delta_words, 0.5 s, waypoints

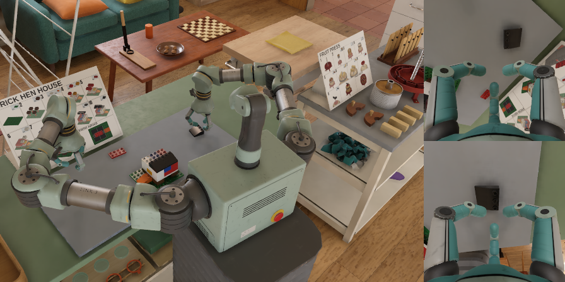R 17 1069 1339, 0 100 0, 100 0 2, 32, tips 0 -24 133, 21 13 132, -21 12 133. L -415 997 1005, 1 100 0, -98 0 -21, 33, tips 0 24 133, 21 -13 133, -21 -13 133. Base. Camera 1965, 4 65 76, 100 -6 0

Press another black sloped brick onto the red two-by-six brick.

R right 0t500500500i500500500m500500500 L left 30 down 19 near 5 ccw 4 close 1t500500500i500500500m500499500 B500500500
